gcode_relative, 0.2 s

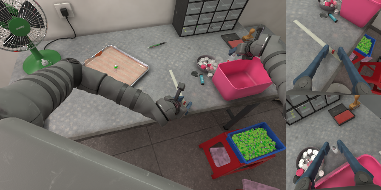R 876 -211 90, 68 14 -72, 20 -98 0, 28. L 518 -27 24, 70 -31 -64, -41 -91 0, 32. Camera 86 25 664, 52 19 -83, 35 -94 0

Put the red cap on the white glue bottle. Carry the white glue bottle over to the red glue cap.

G4 P0
